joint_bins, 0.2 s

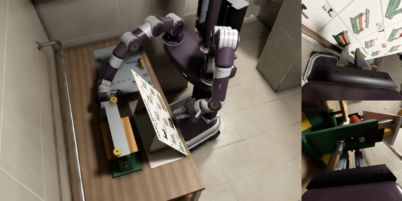R joints -7 68 17 54 -64 -70 125, 662 79 99, 42 91 0, 0 0 100, 22. L joints 51 -2 46 115 -112 -54 -89, 343 273 108, 53 -53 -66, 12 -72 68, 22. Torso joints 625. Base. Camera 804 828 1170, -29 -53 -80, -85 52 -3

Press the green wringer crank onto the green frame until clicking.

135 120 133 138 123 121 124 59 128 128 128 128 128 128 128 58 128 128 128 128
